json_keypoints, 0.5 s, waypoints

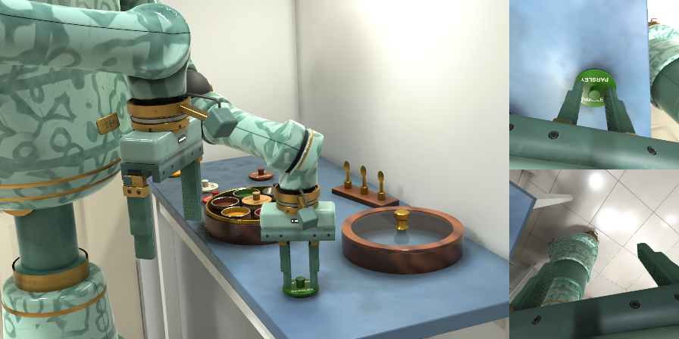R 386 -277 224, 0 0 -100, 0 -100 0, 110. L 432 42 21, 0 1 -100, -97 -26 0, 29. Base. Camera 800 -1038 550, -36 89 -29, 93 36 -5
{"right": {"points": [386.1, -277.4, 343.7, 386.0, -212.4, 223.7, 386.0, -342.4, 223.7]}, "left": {"points": [432.3, 40.9, 141.0, 408.6, 35.3, 20.9, 456.3, 48.1, 21.1]}, "base": [0.0, 0.0, 0.000]}

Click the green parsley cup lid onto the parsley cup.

{"right": {"points": [385.5, -277.5, 344.1, 385.5, -212.5, 224.2, 385.5, -342.5, 224.1]}, "left": {"points": [429.5, 44.0, 153.9, 419.6, 42.3, 33.8, 439.3, 47.5, 33.9]}}
